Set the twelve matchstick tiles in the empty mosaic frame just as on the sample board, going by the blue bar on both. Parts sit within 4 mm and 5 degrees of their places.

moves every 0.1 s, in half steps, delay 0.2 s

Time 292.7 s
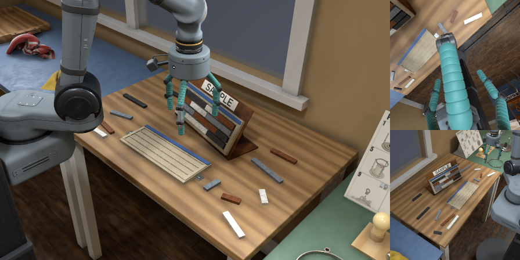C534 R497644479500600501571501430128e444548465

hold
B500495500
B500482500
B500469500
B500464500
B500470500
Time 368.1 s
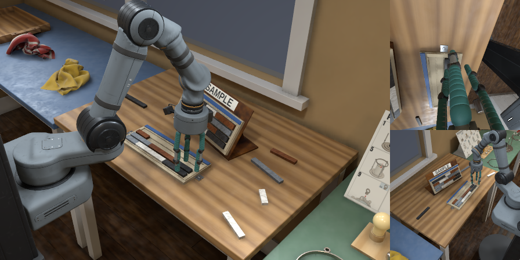C534 R497701498493600496507497400054e468582484

R558500416501508496500
R558500416501510496500
R560500414499510496500
R560502414499508496500
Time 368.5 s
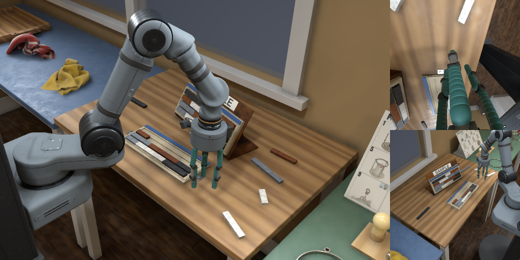C534 R511701480495600498500498400054e475583472

R558504418501508496500
R554510425501508496500
R545516435501506496500
R534516453499504496500
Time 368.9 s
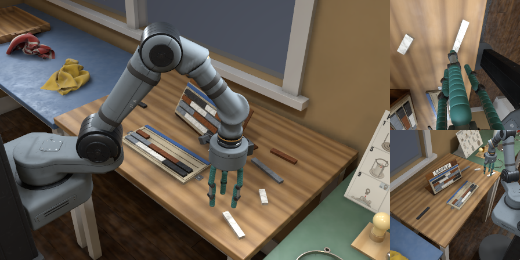C534 R525702459498600500493500400054e484588457

R523512471499504496500
R510504488
R501500496
R500500500
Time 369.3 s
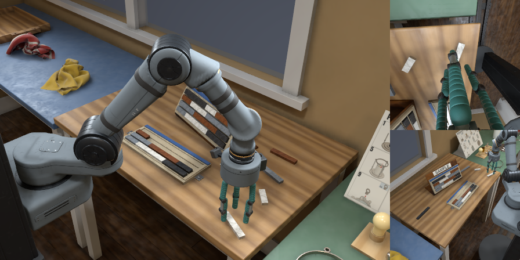C534 R531705452499600500490500400054e487590452

hold
hold
hold
hold
R500512500
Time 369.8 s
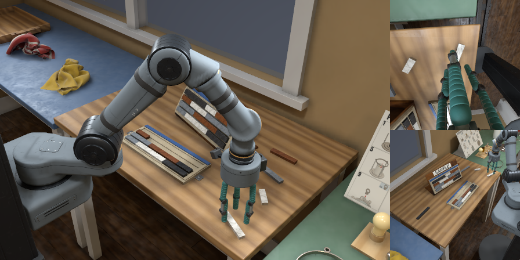C534 R531705451500600500490500400054e487590452

R502524500
R502526502
R500522502
R500516500
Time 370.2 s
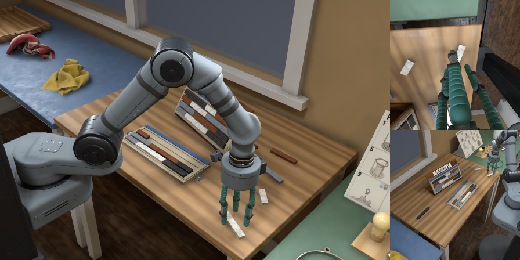C534 R531708451500600500490500400054e489592452

R500510498
hold
hold
hold
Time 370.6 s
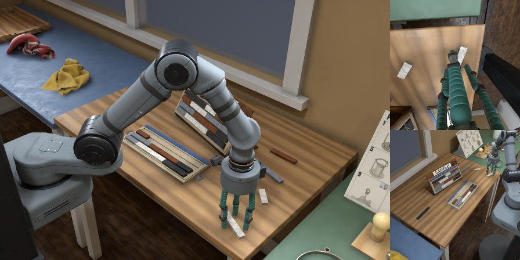C534 R531711452500600500490500400054e491594453

R500500500500500500465
hold
hold
hold
hold
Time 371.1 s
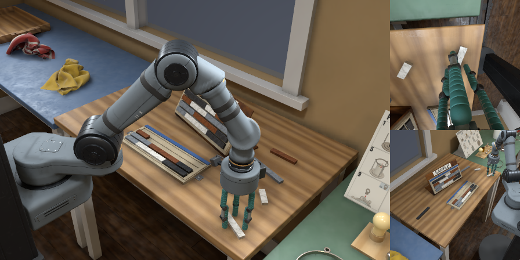C534 R531711451500600500490500400041e491594452

hold
hold
hold
hold
